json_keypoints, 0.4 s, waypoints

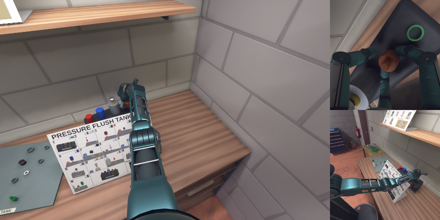R 763 226 161, 33 25 -91, -71 -57 -41, 40, tips 0 -27 152, 26 15 153, -24 14 152. Base. Camera 113 1 744, 71 0 -70, 0 -100 0
{"arm": {"points": [724.2, 196.0, 270.0, 784.5, 243.2, 172.9, 742.2, 209.0, 148.4], "thumb": [0.0, -27.0, 152.4], "index": [25.9, 15.0, 153.2], "middle": [-23.7, 13.7, 152.3]}, "base": [0.0, 0.0, 0.000]}

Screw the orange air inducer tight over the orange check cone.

{"arm": {"points": [724.0, 177.5, 270.5, 780.8, 223.0, 171.0, 740.0, 190.2, 148.9], "thumb": [0.0, -27.2, 152.6], "index": [23.0, 13.5, 152.4], "middle": [-23.2, 13.2, 152.2]}, "base": [0.0, 0.0, 0.001]}
